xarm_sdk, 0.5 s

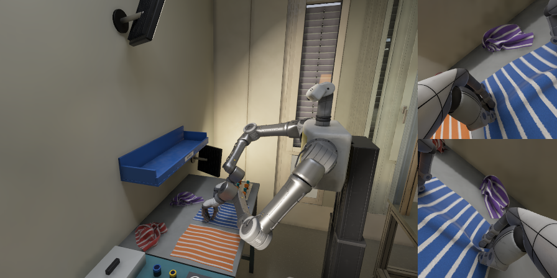R 587 -121 17, 0 0 -100, 100 0 0, 9, tips 16 34 135, 25 57 137, 7 60 136, -11 59 131. L 592 71 18, 0 0 -100, -100 0 0, 3, tips 17 -39 134, 25 -60 135, 6 -55 135, -11 -55 132. Base. Camera 216 1178 831, 31 -91 -28, -95 -32 -1
right.set_servo_cartesian([587.3, -121.0, 17.0, 179.8, 0.0, 90.0])
right.set_gripper_position(73)
right.move_thumb(15.7, 33.8, 134.9)
right.move_index(25.3, 57.5, 136.5)
right.move_middle(6.7, 60.4, 135.7)
right.move_ring(-11.0, 59.3, 131.1)
left.set_servo_cartesian([591.8, 70.5, 18.2, 179.9, 0.0, -90.0])
left.set_gripper_position(21)
left.move_thumb(16.6, -38.5, 133.9)
left.move_index(24.8, -59.6, 135.4)
left.move_middle(6.3, -55.1, 135.3)
left.move_ring(-11.1, -55.1, 131.6)
base.move(0.0, 0.0, 0.0)

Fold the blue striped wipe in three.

right.set_servo_cartesian([586.7, -121.1, 13.8, 180.0, 0.1, 90.0])
right.set_gripper_position(0)
right.move_thumb(17.0, 40.4, 133.6)
right.move_index(24.2, 48.7, 134.6)
right.move_middle(6.7, 54.8, 134.1)
right.move_ring(-11.0, 51.5, 131.2)
left.set_servo_cartesian([591.7, 70.4, 15.6, 179.9, -0.1, -90.0])
left.set_gripper_position(1)
left.move_thumb(17.9, -46.7, 134.8)
left.move_index(24.9, -51.5, 135.6)
left.move_middle(6.3, -51.0, 135.6)
left.move_ring(-11.1, -51.7, 131.6)
base.move(0.1, 0.0, 0.0)
